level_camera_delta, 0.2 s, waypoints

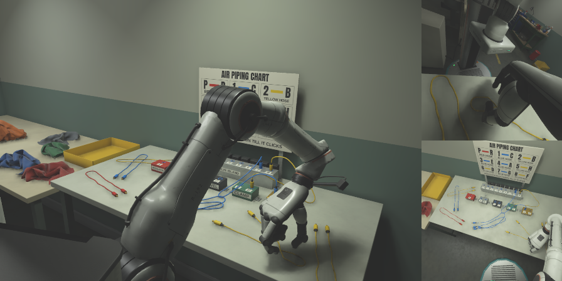R 221 567 755, 7 99 -12, -91 1 -42, 27, tips 23 33 155, 23 100 156, 8 62 105, -14 57 94, -30 55 84. Base. Camera 596, 0 30 95, 100 -1 0

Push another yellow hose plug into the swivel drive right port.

R500448500500501501499t500500500i500500500m500500500r500500500l500500500 B499499500
